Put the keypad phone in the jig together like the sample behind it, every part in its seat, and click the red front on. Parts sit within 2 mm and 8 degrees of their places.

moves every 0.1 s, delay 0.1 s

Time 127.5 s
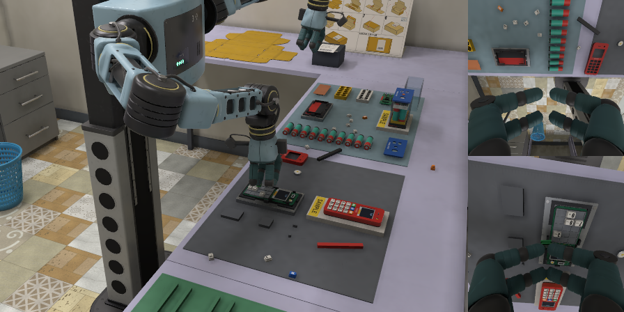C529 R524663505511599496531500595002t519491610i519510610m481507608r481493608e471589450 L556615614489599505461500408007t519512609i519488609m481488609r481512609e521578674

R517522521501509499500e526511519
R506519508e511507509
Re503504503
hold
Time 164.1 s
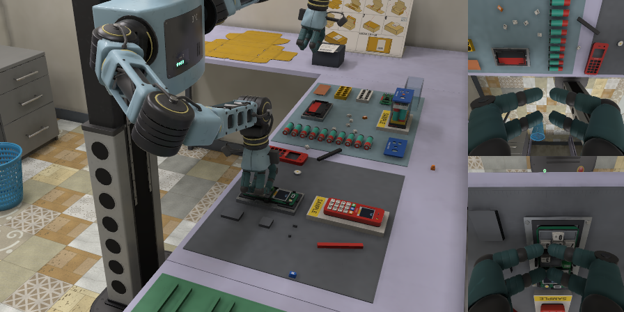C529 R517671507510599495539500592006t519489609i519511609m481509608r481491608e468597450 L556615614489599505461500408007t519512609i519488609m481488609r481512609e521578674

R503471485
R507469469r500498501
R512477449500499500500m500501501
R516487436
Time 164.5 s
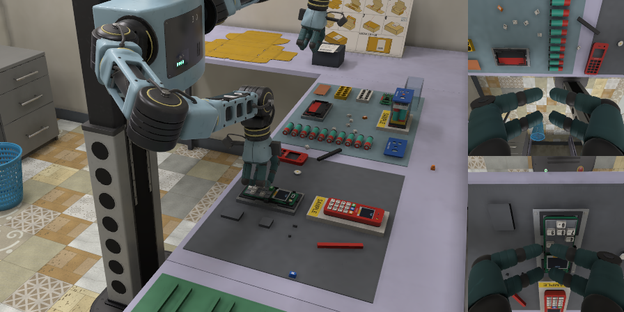C529 R519662502511599495539500592008t519488609i519512609m481511608r481489608e462592446 L556615614489599505461500408007t519512609i519488609m481488609r481512609e521578674

R519495427
R519499425500499500500
R519500424e482493494
R519500424499499499500e488493496
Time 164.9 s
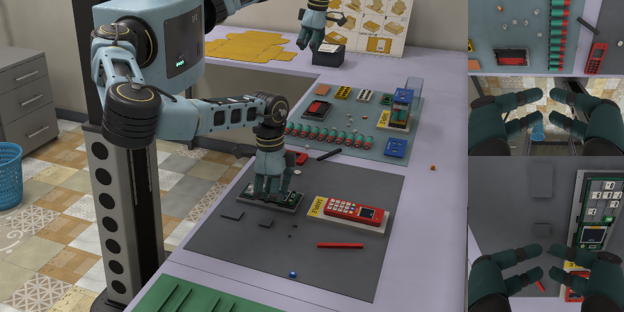C529 R525661478510599496538500593008t519488609i519512609m481512609r481488609e453590443 L556615614489599505461500408007t519512609i519488609m481488609r481512609e521578674

R519499424499499499500
R519500425
R518505429499499499500
R516511437
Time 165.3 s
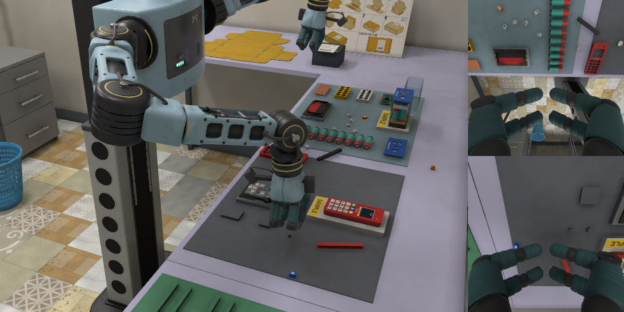C529 R532661452511599497537499593008t519488609i519512609m481512609r481488609e452589442 L556615614489599505461500408007t519512609i519488609m481488609r481512609e521578674

R511519456
R506523475
R502519491
R500510498499499500500
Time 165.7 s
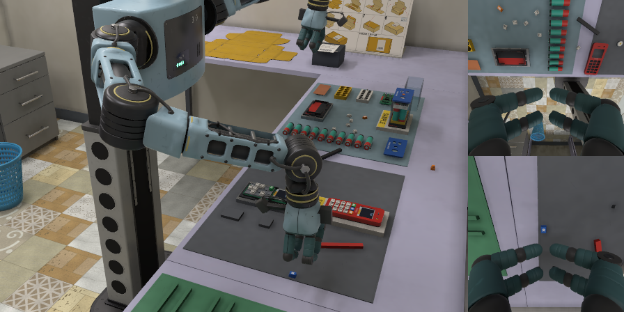C529 R536667437511599496536499593008t519488609i519512609m481512609r481488609e456592444 L556615614489599505461500408007t519512609i519488609m481488609r481512609e521578674

hold
hold
hold
R496512502499502499500
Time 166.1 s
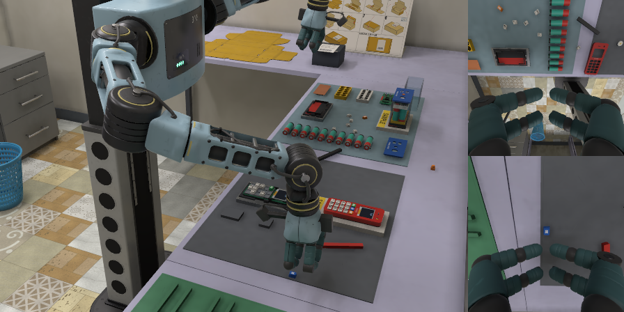C529 R536668437511599496535500594008t519488609i519512609m481512609r481488609e456592444 L556615614489599505461500408007t519512609i519488609m481488609r481512609e521578674

R494522503499503499500
R494526503
R496521502
hold
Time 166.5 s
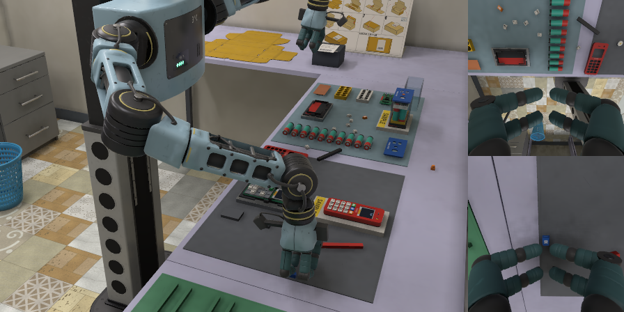C529 R534676438512599495538500593008t519488609i519512609m481512609r481488609e456595444 L556615614489599505461500408007t519512609i519488609m481488609r481512609e521578674

hold
R499501500
hold
hold
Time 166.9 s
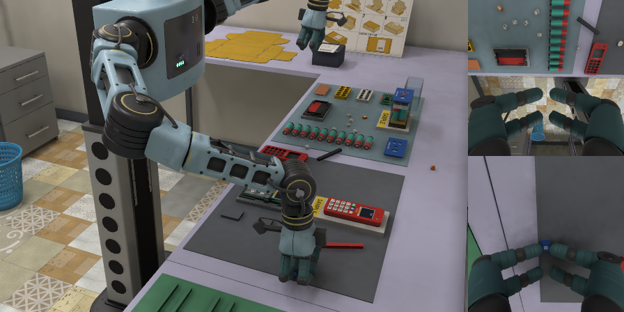C529 R534677438512599495538500593008t519488609i519512609m481512609r481488609e456596444 L556615614489599505461500408007t519512609i519488609m481488609r481512609e521578674

hold
Rt500505500i500495500m500495500r500505500
hold
Rt500505500i500495500m500495500r500505500
Rt500501500i500499500
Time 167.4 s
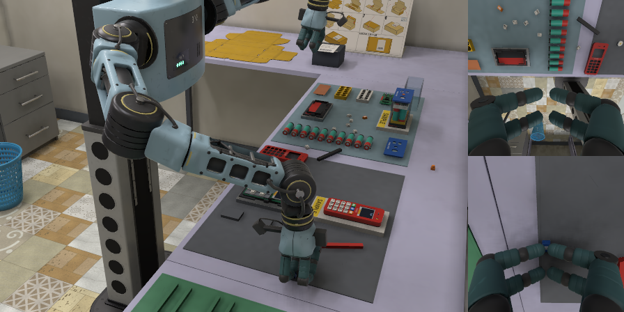C529 R534677438512599495538500593001t519492609i519509610m481507609r481493609e456596444 L556615614489599505461500408007t519512609i519488609m481488609r481512609e521578674

Rt500501499i500498498m500498498r500501499
Rr500501498
Rt500502499i500497498m500497498r500502498
hold
Rm500498499
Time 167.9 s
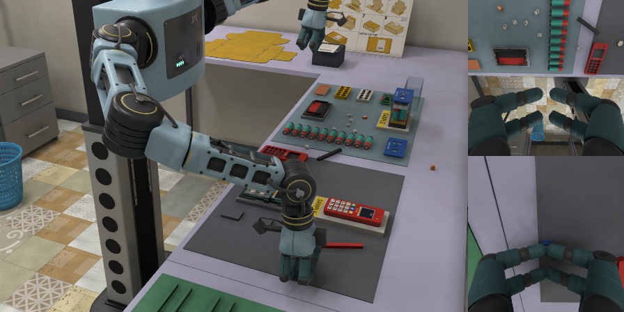C529 R534677438512599495538500593000t519493609i519508609m481506609r481493608e456596444 L556615614489599505461500408007t519512609i519488609m481488609r481512609e521578674

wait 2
R499490500
R499479501500501500500e498490498
R498463507500508500500e495484496
R496455517500517500500e492480495
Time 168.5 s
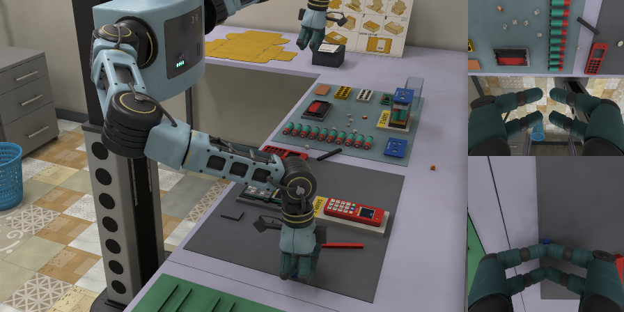C529 R534673438511599495538500592000t519494608i519507608m481506609r481493608e455593444 L556615614489599505461500408007t519512609i519488609m481488609r481512609e521578674

R493461537500528500500
R489474554501536500500
R487488568501542501500
R486495574501544501500
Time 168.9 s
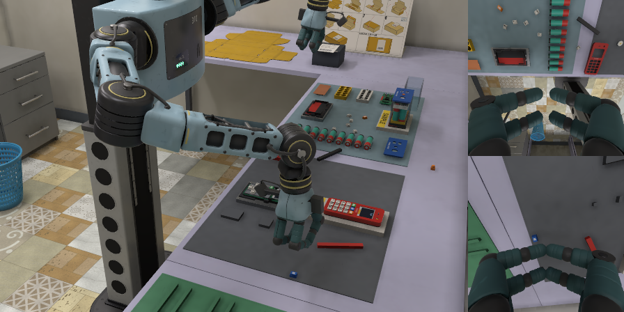C529 R532661450510599491566500576000t519494608i519507608m481506609r481493608e453589443 L556615614489599505461500408007t519512609i519488609m481488609r481512609e522578674

R485499577500545501500
R484500579500545500500
R483500580500545500500
R483501579501544500500e537508518
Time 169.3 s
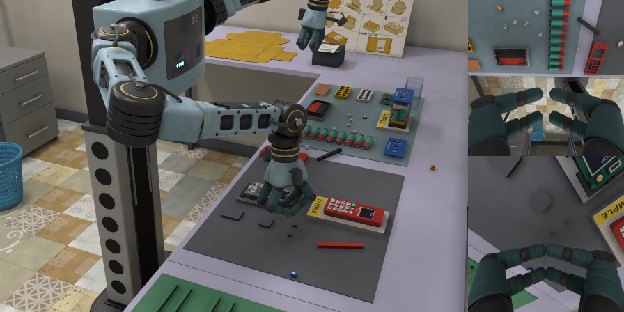C529 R527661476504599487594500533000t519494608i519507608m481506609r481493608e462591446 L556615614489599505461500408007t519512609i519488609m481488609r481512609e522578674

R484506575501544500500e539511522
R485513567501543500500e536516524
R487521548501538500500
R491525527501531500500
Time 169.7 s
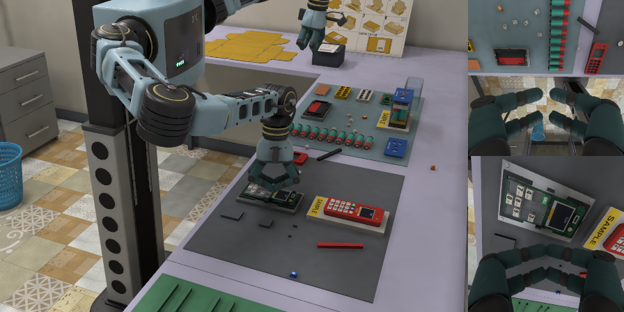C529 R522664502497599487597500477000t519494608i519507608m481506609r481493608e473596453 L556615614489599505461500408007t519512609i519488609m481488609r481512609e521578674

R494519511501519500500
hold
R498503500500503500500
hold
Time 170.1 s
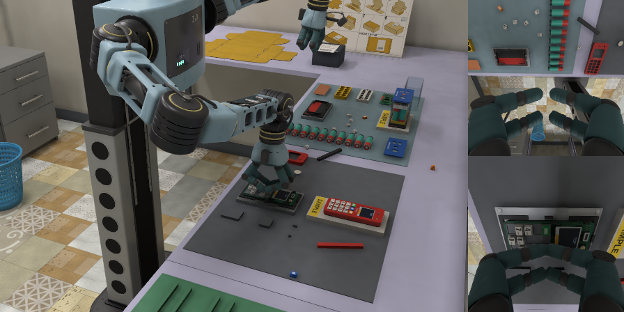C529 R521669505495599488592501461000t519494608i519507608m481506609r481493608e474599455 L556615614489599505461500408007t519512609i519488609m481488609r481512609e521578674

hold
hold
R499490498m500499499
R500481495500498500500t500498500i500501500m500502500r500499500
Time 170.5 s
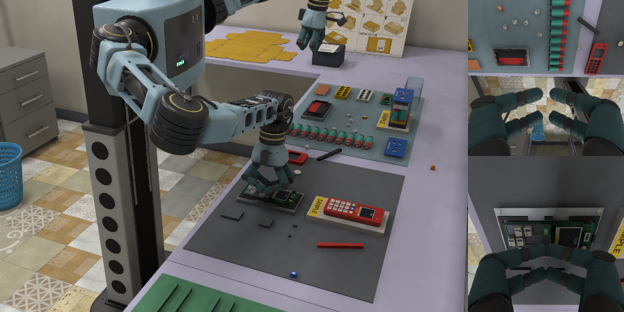C529 R520669505494599488592501461000t519494608i519507608m481506609r481493608e475599454 L556615614489599505461500408007t519512609i519488609m481488609r481512609e521578674

R503475480500492500500t500495501i500504501m500505501r500496501
R506477463500483500500t500495501i500505501m500505501r500495501
R510484445500472500500m500504500
R513491434500464500500t500498500
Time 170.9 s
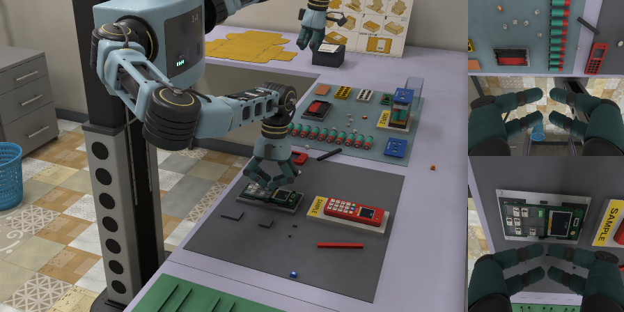C529 R523661495496599488597501476006t519489609i519511609m481511610r481489609e469595450 L556615614489599504461500408007t519512609i519488609m481488609r481512609e521578674

R514497428500459500500
R515499427500457500500e472488486
R514500427499456499500e476488489
R515500428499455499500e480492492
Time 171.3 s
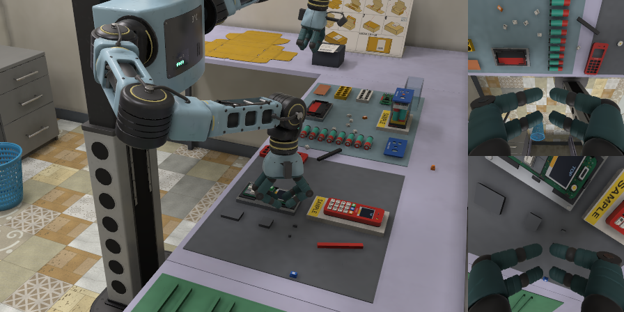C529 R528661471502599488597501524008t519488609i519512609m481512609r481488609e459591445 L556615614489599505461500408007t519512609i519488609m481488609r481512609e521578674

R514500429499455499500e483495494
R514500431500455499500
R513505435500455499500
R511510443499456499500
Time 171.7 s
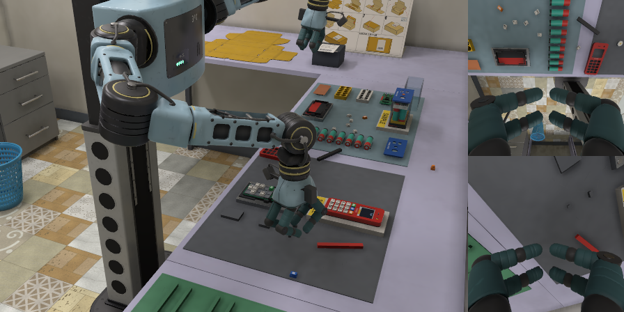C529 R533661447508599492572500570008t519488609i519512609m481512609r481488609e454589443 L556615614489599505461500408007t519512609i519488609m481488609r481512609e521578674

R508518462499462500500
R505522480499469500500
R502517494499481500500
hold
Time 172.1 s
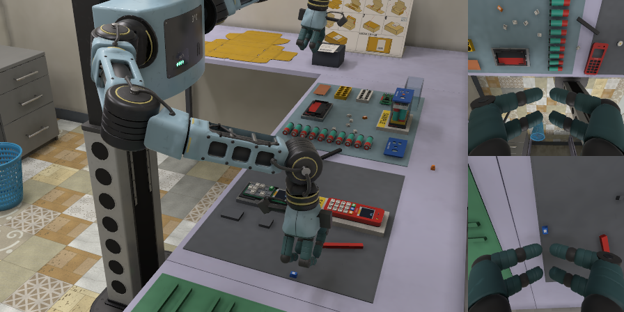C529 R536668437511599495540500592008t519488609i519512609m481512609r481488609e456592444 L556615614489599505461500408007t519512609i519488609m481488609r481512609e521578674

R500502501
hold
hold
hold
R497512502500499499500
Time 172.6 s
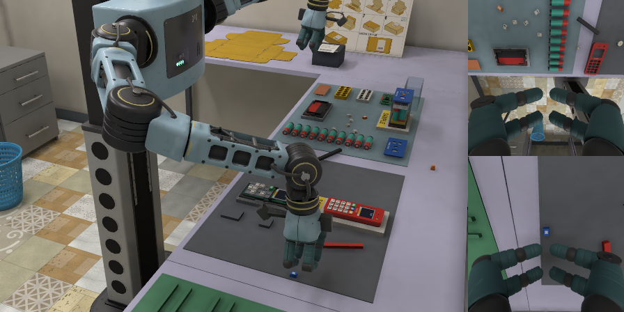C529 R536668437511599495538500592008t519488609i519512609m481512609r481488609e456592444 L556615614489599505461500408007t519512609i519488609m481488609r481512609e521578674

R496523503
R495527503
R497521501
R498512501
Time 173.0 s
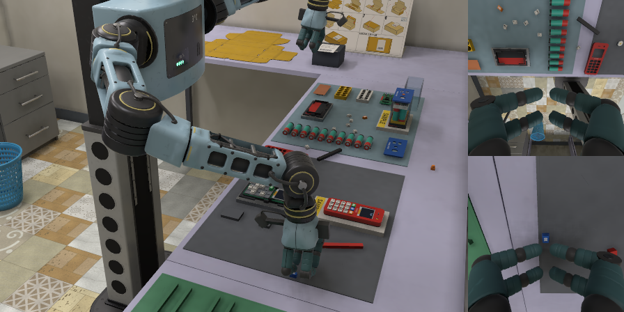C529 R535675438512599495537500593008t519488609i519512609m481512609r481488609e456595444 L556615614489599505461500408007t519512609i519488609m481488609r481512609e521578674

hold
hold
hold
R499500500t500505500i500495500m500495500r500505500
hold
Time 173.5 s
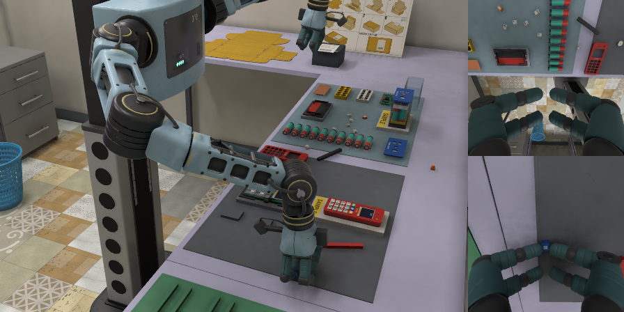C529 R535677438512599495537500593008t519488609i519512609m481512609r481488609e456596445 L556615614489599505461500408007t519512609i519488609m481488609r481512609e521578674

Rt500505500i500495500m500495500r500505500
Rt500500499i500500499m500495500r500505500
Rt500501498i500498498m500499499r500502498
Rt500502498m500499498
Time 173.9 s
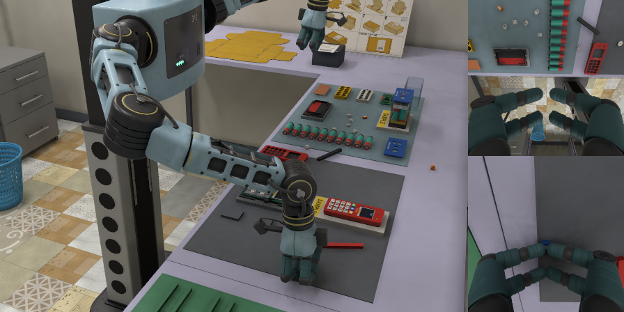C529 R535677438512599495537500593001t519492609i519509609m481507610r481493610e456596445 L556615614489599505461500408007t519512609i519488609m481488609r481512609e521578674

Ri500497499m500499498r500502498
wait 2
R499499500
hold
R499498500
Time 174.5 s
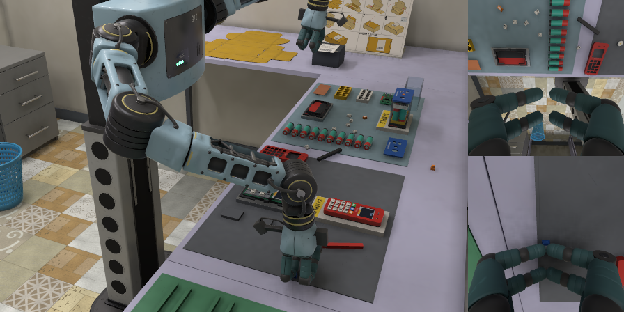C529 R535677438512599495537500593000t519492608i519508609m481507608r481494609e456596445 L556615614489599505461500408007t519512609i519488609m481488609r481512609e521578674

hold
R499496500
R499495500
R499495500
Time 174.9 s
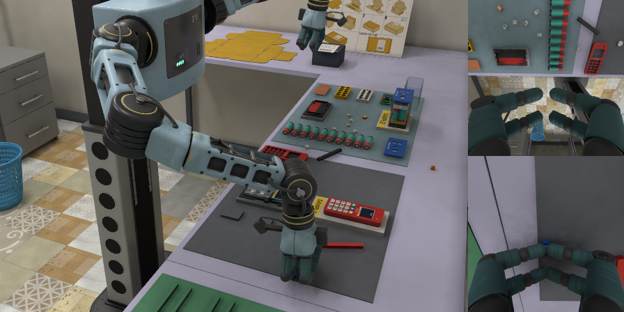C529 R535676438512599495537500593000t519492608i519508609m481507608r481494609e456596444 L556615614489599505461500408007t519512609i519488609m481488609r481512609e521578674

hold
hold
hold
R500489501
R499479502500501500500e499491498
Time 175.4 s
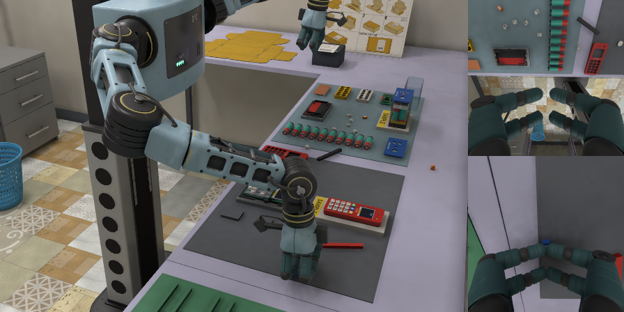C529 R535675438512599495537500593000t519492608i519508609m481507608r481494609e456595444 L556615614489599505461500408007t519512609i519488609m481488609r481512609e521578674

R498465509500508500500e495484496
R495459520500517500500
R492465540500528500500
R488478556501536501500
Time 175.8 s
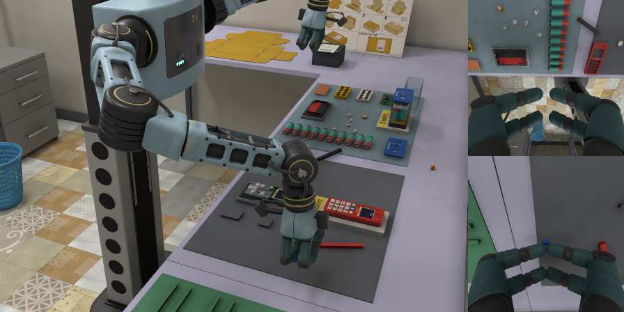C529 R534663444511599493551500586000t519492608i519508609m481507608r481494609e453590443 L556615614489599505461500408007t519512609i519488609m481488609r481512609e521578674

R486490568501542501500
R485497573501544501500
R485499576500545500500t500501500i500497498e522503507
R484500577500545500500
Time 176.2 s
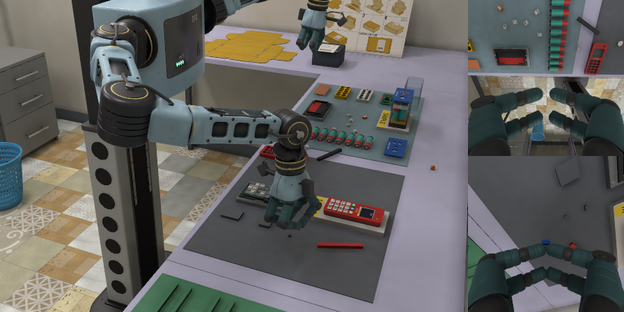C529 R530660464507599489582500557000t519492608i519508609m481507608r481494609e457590444 L556615614489599505461500408007t519512609i519488609m481488609r481512609e521578674

R483500578500545500500
R482501578501545500500
R483507574501545500500
R484513566501544500500
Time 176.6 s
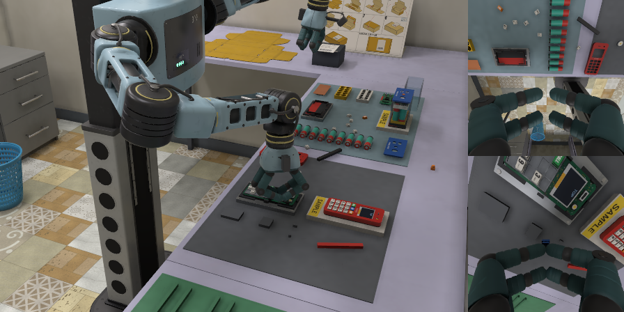C529 R525661489501599487600500508000t519492609i519508609m481507608r481494609e468594449 L556615614489599505461500408007t519512609i519488609m481488609r481512609e522578674

R488521547501538501500e526518520
R491524527501530500500
R495519510501519500500
hold
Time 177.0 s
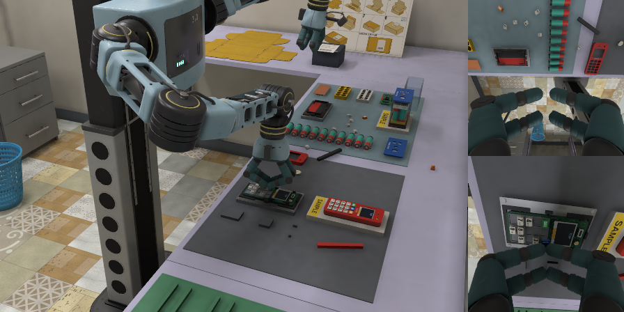C529 R521667505495599488594500466000t519492609i519508609m481507608r481494609e474599454 L556615614489599505461500408007t519512609i519488609m481488609r481512609e521578674

hold
hold
R499500500
hold
R499502500
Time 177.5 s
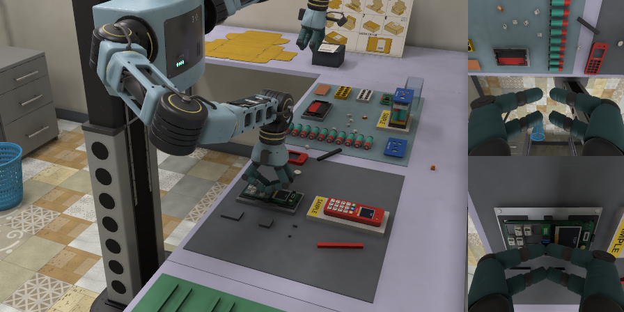C529 R521669505495599489592500461000t519492609i519508609m481507608r481494609e474600454 L556615614489599505461500408007t519512609i519488609m481488609r481512609e521578674

R498504500
R498506500
R498506500
R499506500
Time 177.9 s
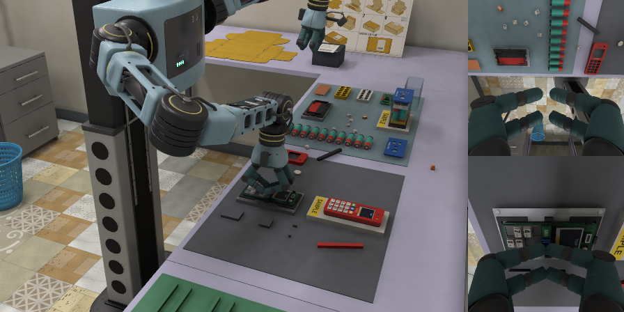C529 R520671505495599488592500461000t519492609i519508609m481507608r481494609e474601455 L556615614489599505461500408007t519512609i519488609m481488609r481512609e521578674

R499505500
hold
hold
hold
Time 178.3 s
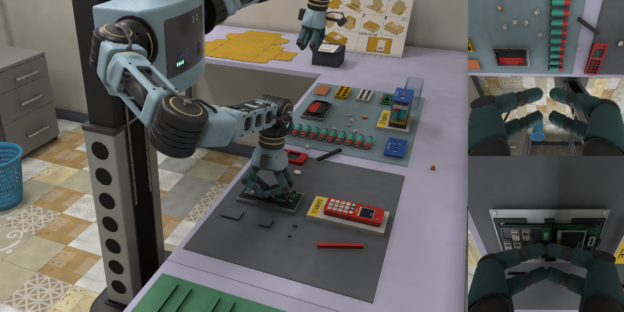C529 R520672505495599489592500461000t519492609i519508609m481507608r481494609e474601455 L556615614489599505461500408007t519512609i519488609m481488609r481512609e521578674

R499500500
hold
hold
Ri500499499r500501499 L497506493500496500500
R499499500t500500501i500499500m500501500r500501500 L495514485500492500500
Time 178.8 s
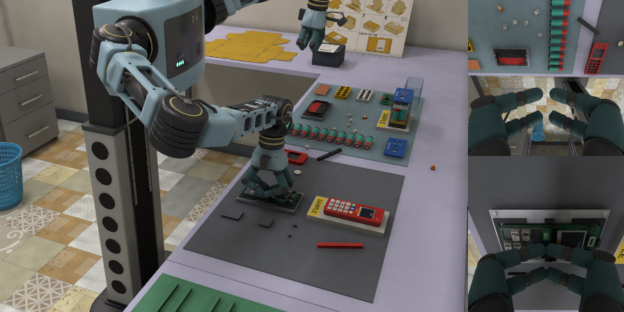C529 R520672505495599489592500461000t519492609i519508609m481507608r481494609e474601455 L556615613489599504462500408007t519512609i519488609m481488609r481512609e522578674

R499498500t500498500i500502500m500502500r500498500 L493526474500487500500
R499496499t500495500i500504500m500504500r500496500 L492534466500484500500
R499488499t500496500r500495500 L490543459500481500500
R499478499m500503500 L488548454499480500500
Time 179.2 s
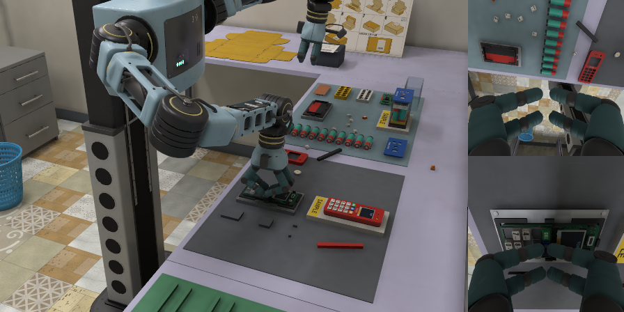C529 R520671505495599489592500461006t519488609i519510609m481510608r481491609e474601455 L554626603488599503478501402007t519512609i519488609m481488609r481512609e527578670

R499462500 L487551451499480500500
R498450498 L487552450499480499500
R494442488r500499500e492474489 L489554452499480499500e529507466
R487444475e479472482 L490556456499480499500
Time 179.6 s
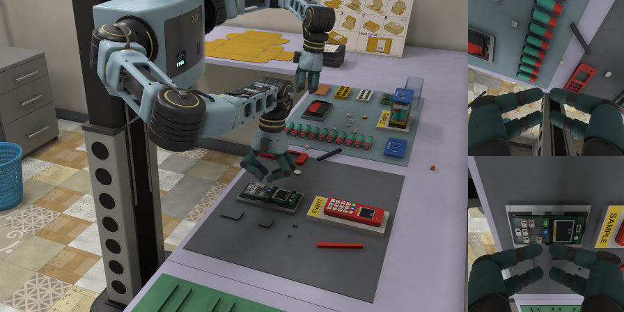C529 R520656504495599489592500461007t519488610i519512609m481512609r481488609e473595452 L551644587487599501501501400007t519512609i519488609m481488609r481512609e536580660

R478459457 L492557466499480500500
R471477443 L494556476499480499500
R466491434 L496548486499483499500
R464497431 L498537493499486499500
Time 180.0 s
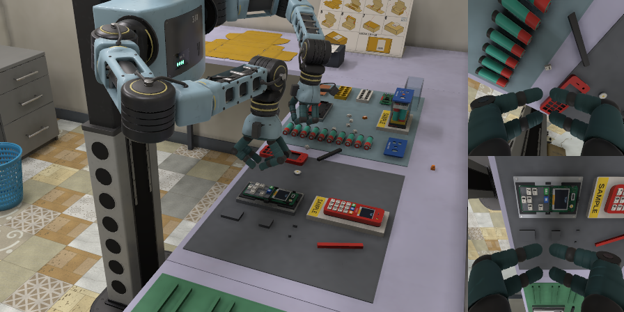C529 R511646485496599489592500461007t519488610i519512609m481512609r481488609e457589444 L549664577488599498525501403007t519512609i519488609m481488609r481512609e542585650

R464499430 L499522498499491499500
R464500430
R464500430
R465500430
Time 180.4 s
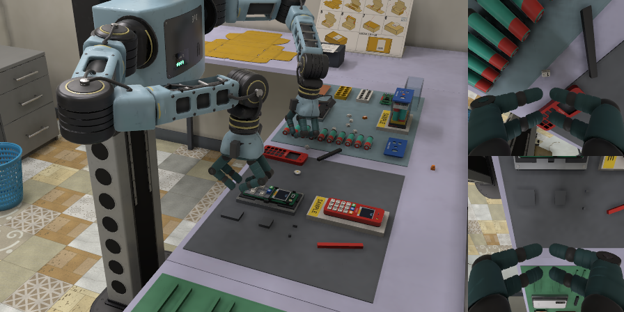C529 R499645461495599489592500461007t519488610i519512609m481512609r481488609e433586440 L549668577488599496531500405007t519512609i519488609m481488609r481512609e543587650

R466500433 L499500500
R469500438
R473500450
R480500462
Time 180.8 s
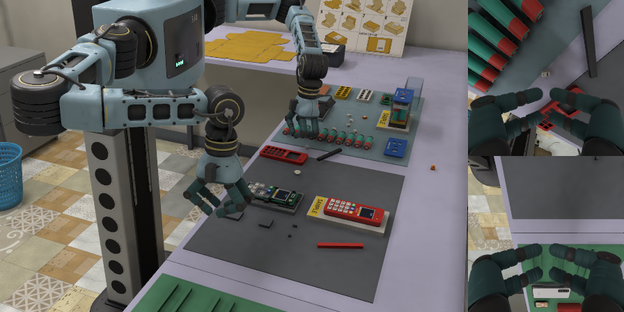C529 R490645442495599489592500461007t519488610i519512609m481512609r481488609e417584443 L549668576489599496531500405007t519512609i519488609m481488609r481512609e543587649

R487500478
hold
hold
hold
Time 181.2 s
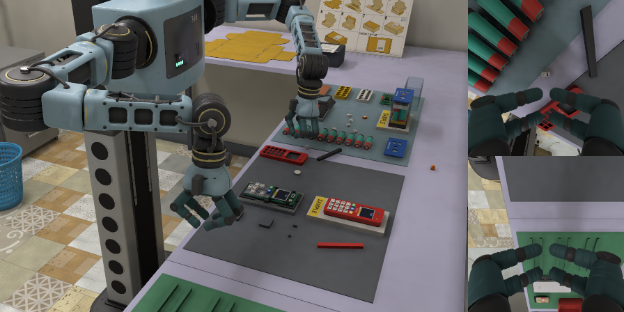C529 R487646437495599489592500461007t519488610i519512609m481512609r481488609e414583444 L549668576489599496531500405007t519512609i519488609m481488609r481512609e543587649

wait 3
R500499501
hold
R500499502
hold
hold
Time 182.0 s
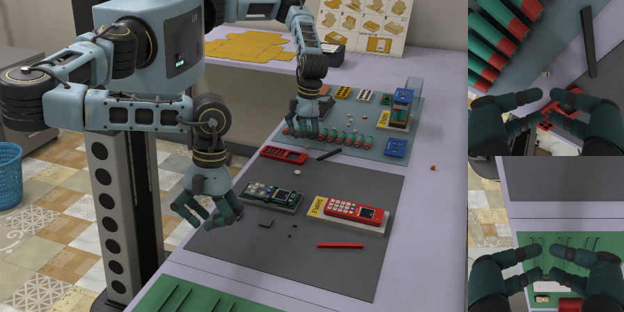C529 R488645438495599489592500461007t519488610i519512609m481512609r481488609e414583444 L549668576489599496531500405007t519512609i519488609m481488609r481512609e543587649

hold
L500500504500517502500
L501500507502534504500
L502501509503548506500
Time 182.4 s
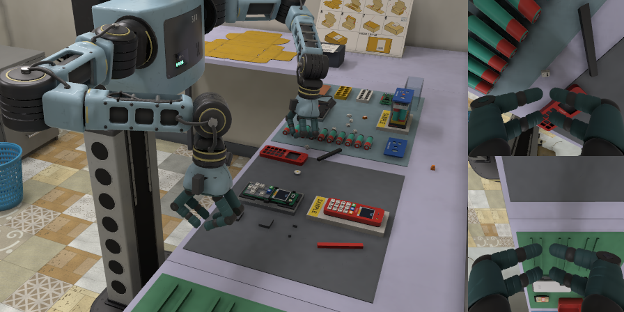C529 R487645438495599489592500461007t519488610i519512609m481512609r481488609e414583444 L549668577486599499516501401007t519512609i519488609m481488609r481512609e543587649

L502503509504552506500
L503504509505553505500e509499479
L504506509505553504500e509497478
L506507508506553503500
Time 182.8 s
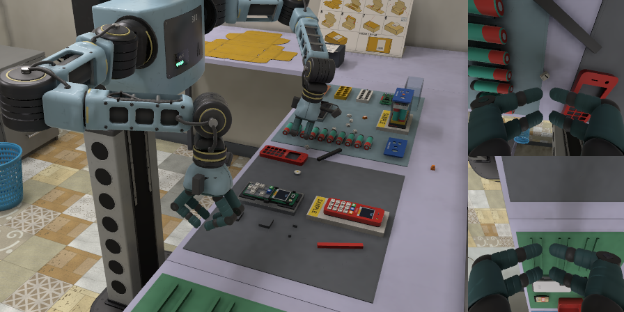C529 R488645438495599489592500461007t519488610i519512609m481512609r481488609e414583444 L550670581484598514456505410007t519512609i519488609m481488609r481512609e546587643

L507508508506553502500
L507510507507553501500
L507511506507550500500
L505513504505536499500
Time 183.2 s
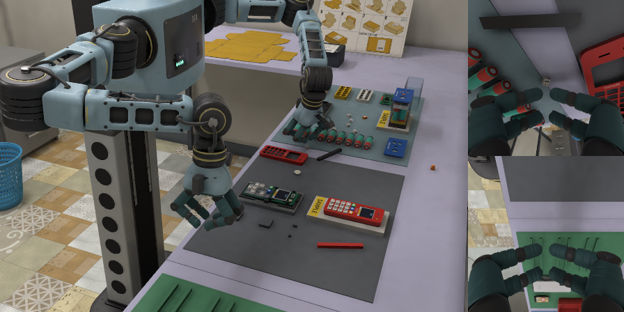C529 R488646438495599489592500461007t519488610i519512609m481512609r481488609e414583444 L553673583497596529409510459007t519512609i519488609m481488609r481512609e548587636

L503513502
L501509501
hold
L499501501
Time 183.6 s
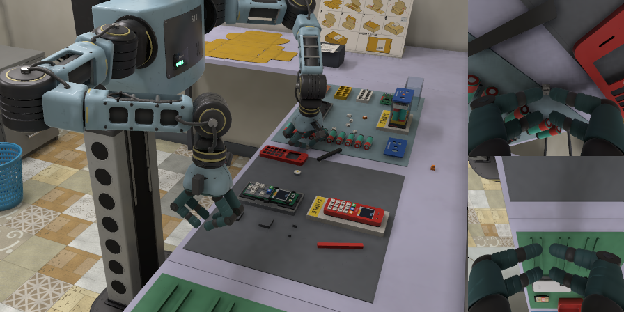C529 R488646438495599489592500461007t519488610i519512609m481512609r481488609e414583444 L554676583501595531406511468007t519512609i519488609m481488609r481512609e548588634

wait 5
L500500502
hold
hold
hold
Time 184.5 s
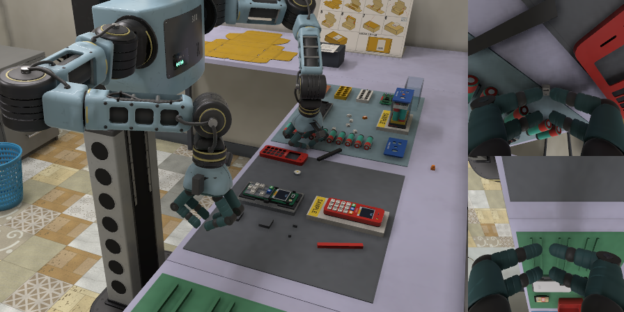C529 R488646438495599489592500461007t519488610i519512609m481512609r481488609e414583444 L554677584501595531406511468007t519512609i519488609m481488609r481512609e548588634

Lt500495500i500505500m500505500r500495500
hold
Lt500495500r500495500
Lm500505500r500495500
L500500501t500499499i500502499m500501499r500499499
